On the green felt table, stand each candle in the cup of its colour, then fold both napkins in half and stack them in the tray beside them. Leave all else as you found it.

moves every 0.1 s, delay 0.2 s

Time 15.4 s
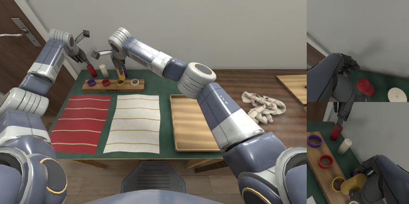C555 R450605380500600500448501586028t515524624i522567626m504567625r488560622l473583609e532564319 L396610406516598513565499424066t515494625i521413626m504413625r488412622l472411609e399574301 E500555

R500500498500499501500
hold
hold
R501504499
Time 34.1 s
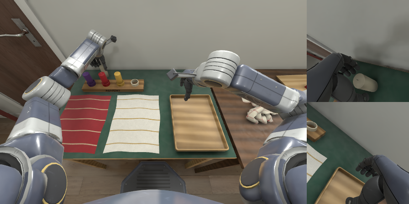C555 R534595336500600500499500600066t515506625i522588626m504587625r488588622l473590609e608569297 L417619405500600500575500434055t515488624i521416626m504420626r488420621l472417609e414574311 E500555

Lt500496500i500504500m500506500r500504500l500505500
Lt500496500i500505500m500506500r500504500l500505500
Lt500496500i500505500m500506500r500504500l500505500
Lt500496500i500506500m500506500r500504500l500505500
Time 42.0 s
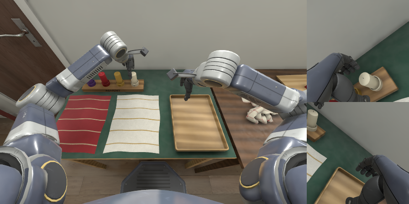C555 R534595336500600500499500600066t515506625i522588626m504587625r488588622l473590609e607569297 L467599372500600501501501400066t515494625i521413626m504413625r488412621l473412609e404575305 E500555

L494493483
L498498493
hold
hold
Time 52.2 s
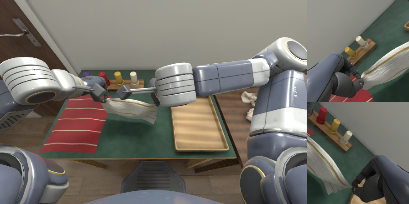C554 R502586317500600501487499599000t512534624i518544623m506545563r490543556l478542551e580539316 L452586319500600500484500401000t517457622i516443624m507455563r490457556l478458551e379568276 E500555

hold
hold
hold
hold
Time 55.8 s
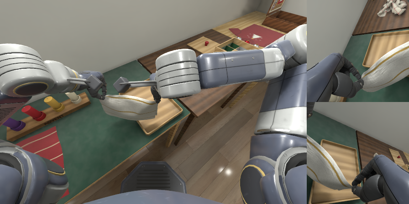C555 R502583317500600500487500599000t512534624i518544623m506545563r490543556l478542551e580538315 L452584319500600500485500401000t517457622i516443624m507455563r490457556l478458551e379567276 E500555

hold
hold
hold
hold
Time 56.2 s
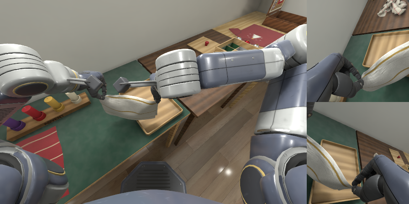C554 R502583317500600500487500599000t512534624i518544623m506545563r490543556l478542551e580538315 L452584319501600500485500401000t517457622i516443624m507455563r490457556l478458551e379567276 E500555

hold
hold
hold
hold
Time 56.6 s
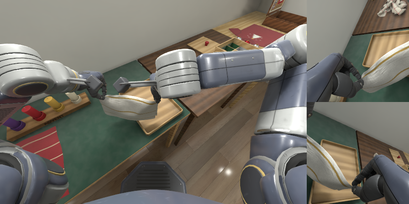C554 R502583317500600500487500599000t512534624i518544623m506545563r490543556l478542551e580538315 L452584319501600500485500401000t517457622i516443624m507455563r490457556l478458551e379567276 E500555

hold
hold
R505499501501503500500 L506499507501503500500
R511498504502506500500 L512500516502506500500
R518498509503510501500 L519500526503510501500
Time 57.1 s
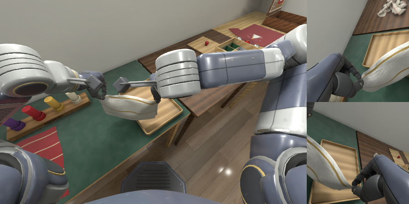C554 R503583318500600501488500599000t512534624i518544623m506545563r490543556l478542551e580538315 L452584320500600500484500401000t517457622i516443624m507455563r490457556l478458551e380567277 E500555

R522498512504514501500 L526500535505514501500
R524498512504516501500 L530500539506516501500e515501525
R524498512504516501500e511494492 L531499540506516501500
R522498513505516500500e509488491 L531499540506516500500
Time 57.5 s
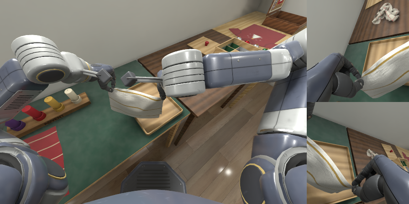C555 R510583322500600505505495600000t512534624i518544623m506545563r490543556l478542551e585537312 L461584333500600505467505406000t517457622i516443624m507455563r490457556l478458551e385568287 E500555

R521498514505516499500e505487492 L532499540506516499500
R520498514505516499500e502493496 L533498540506516498500
R519499514505516498500e499502502 L533498539505516497500
R518500515504517497500 L534498539505516497500
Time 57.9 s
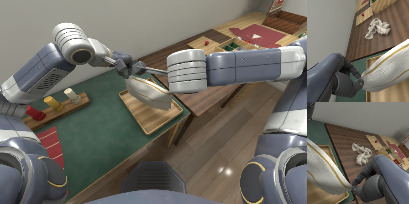C555 R520582329502599512530488595000t512535624i518544623m506545563r490543556l478542551e588532309 L475583352502599513445511417000t517457622i516443624m507455563r490457556l478458551e394568299 E500555

R517500515504516497500 L534498538505516497500i503514495
R516500515505516498500 L534498537505516497500
R513502514505516498500e492495502 L533499535505517497500
R507508510504516498500e485491504 L528504529505516498500i501515494
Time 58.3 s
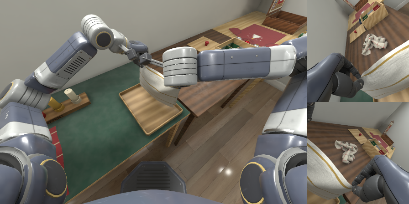C555 R529582337510598518554479582000t511535624i518544623m506545563r490543556l478542551e586533310 L492583371510598518425519437000t517457622i517443624m507455563r490457556l478458551e407570308 E500555

R499514505503514499500e480490506 L519511521504514498500
R489522497500508501500e478492507 L502521506501508500500
R482529489498503504500e479498508 L486528493499503503500
R479531484497500504500i502488493e477502509 L478530485498500504500
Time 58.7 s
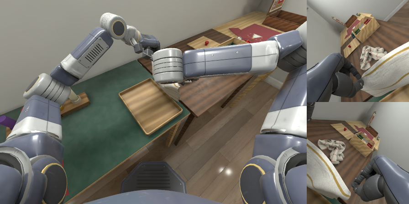C555 R529588340514597519568476569000t509539622i519540622m506545563r490543556l478542551e578529312 L500588380515597519414522453000t516458622i516443624m507455563r490457556l478458551e415573312 E500555

R478530483497500504500e476507510 L477530483498500503500
R478529483497500504500i502491496e475510510 L478530483497500503500
R478530484497500504500e472507508 L478530484497500504500
R478530484498500504500e473510508 L478529484497500504500
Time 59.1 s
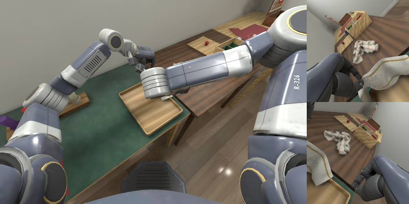C555 R521601334509598516570483569000t509540622i519540621m506545563r490543556l478542551e568532317 L491601375510598517413517453000t516458622i516443624m507455563r490457556l478458551e408581306 E500555

R478529483498500503500t507507498i500498499m500501498r499501498l500501498e474518509 L478529483497500503500
R478529483497500503500t506498501i499507502 L478529483498500503500
R478529483497500504500i500506502m500500501r500500501l501499501 L478529484498500504500
R479527484498499504500m500499504r500499504l501498503 L480527484497500504500e489510483
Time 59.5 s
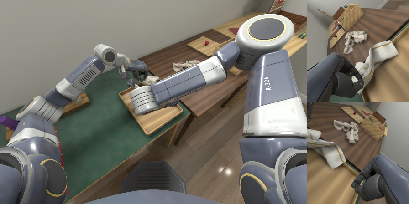C555 R509616326504599511571489570000t508539622i518542622m506546561r490543554l477543550e555539320 L480616367505599512413510452000t516458622i516443624m507455563r490457556l478458551e402588297 E500555

R481523485498499503500t505500500m500499505r500499505l501498504 L481523485498500503500e489508483
R482519486i500503501 L482518486
R484515487m500499502r500499502 L483515487
R486512489t504499500l501500501 L486512489
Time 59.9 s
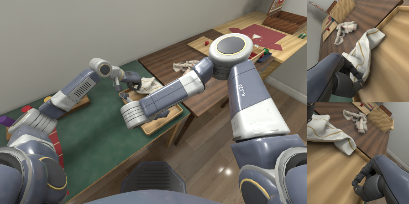C555 R500627319500600508571494570000t509538623i519544623m506544566r490542559l478541553e546548322 L471626360501600510412505452000t516458622i516443624m507455563r490457556l478458551e397593288 E500555

R489509491m500500501e484506498 L489509491
R494505495t504500502i500507503m500500507r500499506l501499506 L494504494
Rt503500501r500499506 L499501498
R501499499t502501501i500504501l500499504
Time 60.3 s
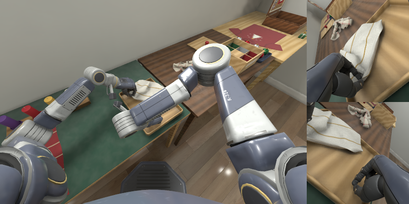C555 R495631316500600509571494570000t511537623i519547624m506544568r490541560l479540554e539551321 L466631357501600510412505452000t516458622i516443624m507455563r490457556l478458551e395596282 E500555

Rt501503500i499500500
hold
Rt501503500
Rt501503500
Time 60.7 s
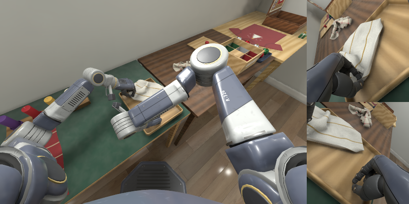C555 R495631316500600508571494570000t514539624i518552626m506544574r490540566l479539560e539551321 L466631357501600510412505452000t516458622i516443624m507455563r490457556l478458551e395596282 E500555

Rt501492500i499510500 L501499499t500490496i502512496m500500501r500500501l500500501
R501499499t501484500i498518500 L501498499t499503500i500500499m499500504r500501502l500500503
R501498499t501480500i498522499 L501497499t499518502i499487501m499501509r500501505l500501505
R501497499 L501497499t499523502i499482502m500501507r500502505l501502504
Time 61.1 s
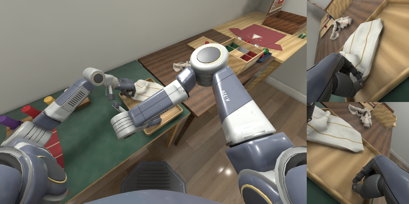C555 R495631316500600508571494570000t514536624i517556626m506544574r490540566l479539560e539551321 L466631357501600510412505452000t516458622i516443624m507455563r490457556l478458551e395596282 E500555

R501493499t500492500 L501493499t499520502i499484502l501501503
R501486499e501489499 L501486499m500500502r500500502l500500502
R500478500500499500500e500475497 L498478498499499500500t500504500m500500504r500500502l500500502
R499469501500497500500e504468496 L493469496499496500500r500500502
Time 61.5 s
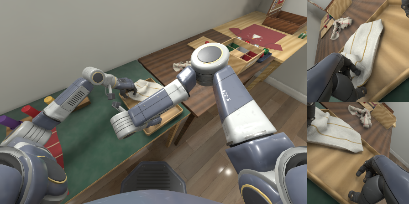C555 R495627316500600509571494570026t515519624i516575625m506544574r490540566l479539560e539549321 L466627357501600510412505452025t515481625i515425626m507456571r490459562l478460556e394595283 E500555

R498469503500492500500e509472496 L487469494500492501500r500500502
R498479506499486501500 L480479490500486501500r500500502l500500501
R497487508499482501500 L474487488499482500500
R493490510500481500500 L470490486499481500500r500501501e486497476
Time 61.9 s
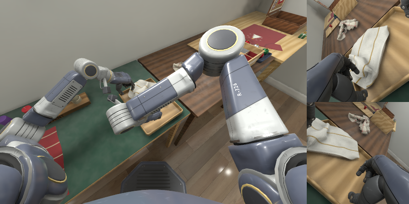C555 R494616318498600508561495579026t515518624i516575625m506544574r490540566l479539560e543537320 L460616354499600509419504441026t515482625i515425626m507456574r490459564l478460558e390590281 E500555

R489491511500481500500 L469491485499481501500r500501501l501501501
R487492511499481501500e515498500 L469492484499482501500
R488492512499482501500 L471493484499482501500
R488493512499482501500 L473493484499481501500
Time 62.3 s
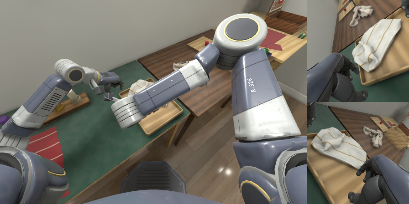C554 R490612322496600506539496592026t515518624i516575625m506544574r490540566l479539560e549534319 L448612349497600507437504423026t515482625i515425626m507456574r490460566l478460559e384590270 E500555

R487493513500481501500 L475493483499481501500
R486493514500481501500 L476493482499482501500
R485494514499481500500e511497499 L477493482499482501500
R483494514499481500500e509498499 L478493482499481501500
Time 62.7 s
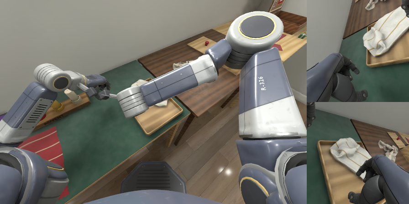C554 R483609329494600503508498600026t515518624i516575625m506544574r490540566l479539560e556533319 L434609341494600504464502407026t515482625i515425626m507456574r490460566l479461559e382590259 E500555

R483494514500482501500e509502500 L479494482499481501500
R482494513500482501500e506502500 L481494483499482500500
R484494511499485501500 L485494485499485500500
R488495509500489501500 L489495489499489501500e497494495
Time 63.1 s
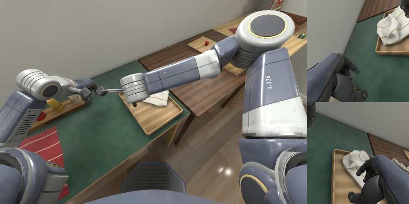C554 R475607335494600500480499598026t515518624i516575625m506544574r490540566l479539560e559533319 L424607333493600501493501400026t515482625i515425626m507456574r490460566l479461559e381590252 E500555

R494497505500493501500 L494496493499494501500
R498499501
hold
L502500499500500500500
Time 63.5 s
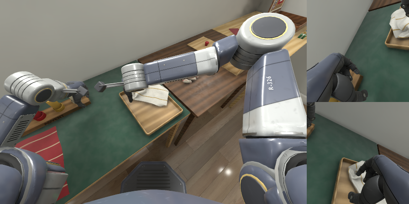C554 R471606338493600498469500595026t515518624i516575625m506544574r490540566l479539560e560534319 L421606330492600499504500400026t515482625i515425626m507456574r490460566l479461559e380589250 E500555

L501500499
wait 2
R502500499
R502500498
hold
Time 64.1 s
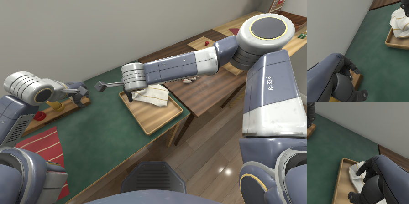C554 R471606338493600498469500595026t515518624i515575625m506544574r490540566l479539560e560534319 L421606330492600499504500400026t515482625i515425626m507456574r490460566l479461559e380589250 E500555

hold
hold
B498502504
B492509515
B484519530
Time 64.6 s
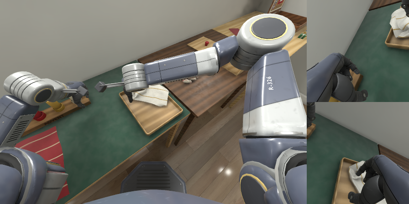C555 R471606337493600498469500595026t515518624i515575625m506544574r490540566l479539560e559534319 L421606330492600499504500400026t515482625i515425626m507456574r490460566l479461559e380589249 E500555

B476528544
B469535556
B464540564
B462542568
